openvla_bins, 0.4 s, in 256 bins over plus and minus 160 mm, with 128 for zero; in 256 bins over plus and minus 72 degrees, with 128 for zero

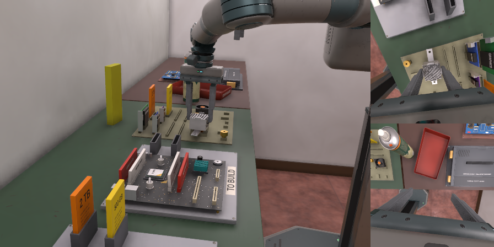R 242 -394 1592, -3 94 33, 27 -31 91, 128. L 47 -22 1148, -3 94 33, -96 -12 25, 59. Base. Camera 411, 3 -94 -33

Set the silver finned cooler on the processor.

128 128 128 128 128 128 255 128 123 126 128 128 128 105 128 128 128
